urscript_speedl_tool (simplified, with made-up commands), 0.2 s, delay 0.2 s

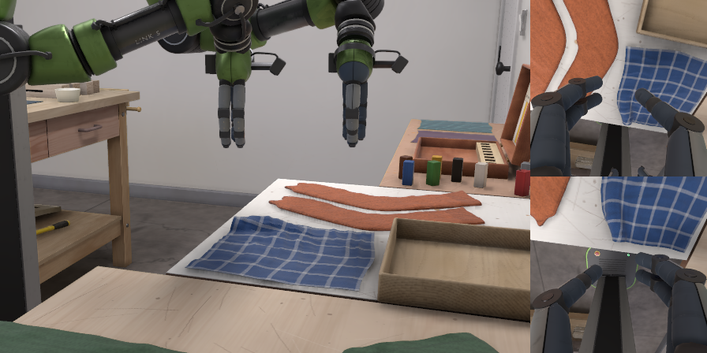R -48 172 1027, 2 100 -3, -5 -3 -100, 39, tips 0 -29 145, 12 28 147, -12 28 147. L 150 167 1029, 3 100 2, -18 3 -98, 39, tips 0 29 146, 12 -27 147, -12 -27 147. Base. Camera 1160, 0 23 97, 100 -1 0

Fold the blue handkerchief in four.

right: speedl(in_tool([-0.002, 0.002, 0.001, 0.00, 0.00, 0.00]), a=5)
right: rq_move(174)
right: set_thumb([0.000, 0.000, 0.000])
right: set_index([0.000, 0.000, 0.000])
right: set_middle([0.000, 0.000, 0.000])
left: speedl(in_tool([-0.003, -0.001, 0.000, -0.01, -0.02, -0.03]), a=5)
left: rq_move(176)
left: set_thumb([0.000, 0.000, 0.000])
left: set_index([0.000, 0.000, 0.000])
left: set_middle([0.000, 0.000, 0.000])
set_base([0.000, 0.000, 0.00])
